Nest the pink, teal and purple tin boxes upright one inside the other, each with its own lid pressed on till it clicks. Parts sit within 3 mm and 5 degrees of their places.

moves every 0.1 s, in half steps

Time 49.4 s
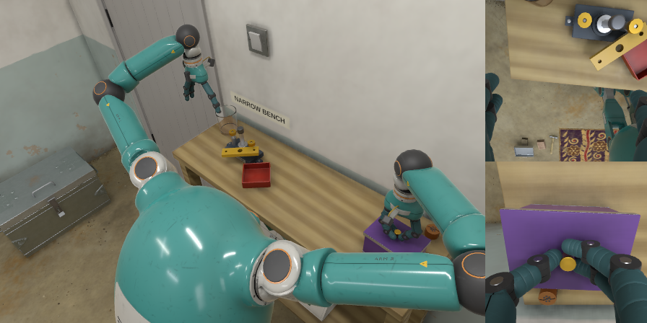C542 R575708400500600497429502570004t500487645i512504645m488513646e574639327 L445672524500600500572500431126t500575645i512426647m488426647e379642500

R501496499500512500500t500498499i500501499m500502500
R500496500500512500500t500497500i500503500m500503500
R500496500500508500500t500496500i500505500m500504499
R500492500500506500500t500488501i500519502m500513500
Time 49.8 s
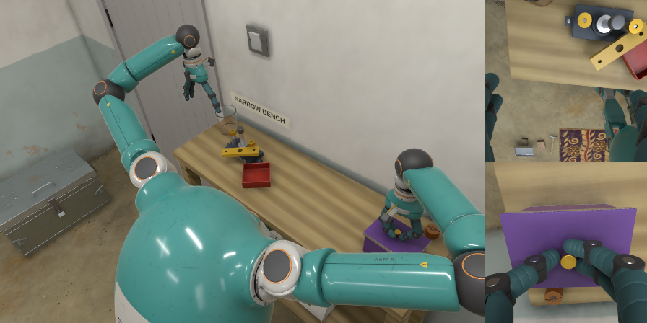C542 R575707400500600497434502575011t500484645i512507644m488517646e574639327 L445672524500600500572500431126t500575645i512426647m488426647e380642500

R499478499t500480501i500527502m500520500
R497460500t500479501i500528502m500520501
R490434499i500519501m500512500
R482414496m500506500
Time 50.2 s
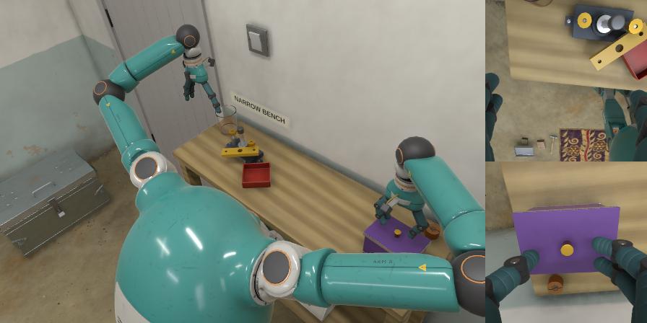C542 R573696400500600498435502576056t500463646i512535647m488537647e573638326 L445672524500600500572500431126t500575645i512426647m488426647e380642500

R469410495i500505500
R459420494e489474500
R462440497e490476502
R473462496
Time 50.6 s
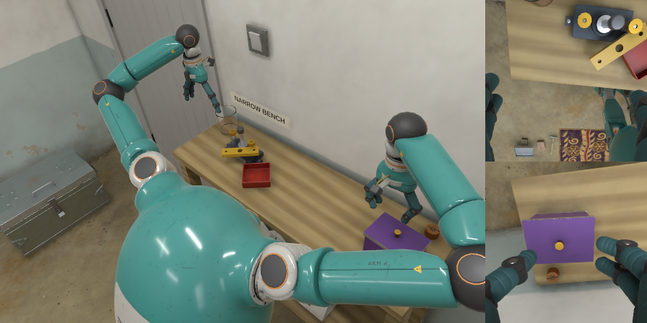C542 R566681399501600498435502576059t500461646i512538647m488538647e571633326 L445672524500600500572500431126t500575645i512426647m488426647e379641499

R486484498
hold
hold
hold
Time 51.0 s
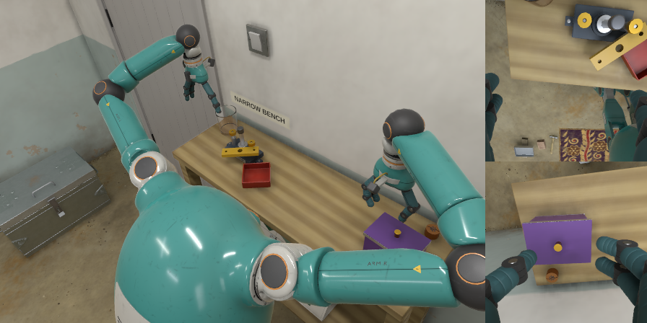C542 R565679398500600498435502576059t500461646i512538647m488538647e570632326 L445672524500600500572500431126t500575645i512426647m488426647e379641499

hold
hold
hold
hold
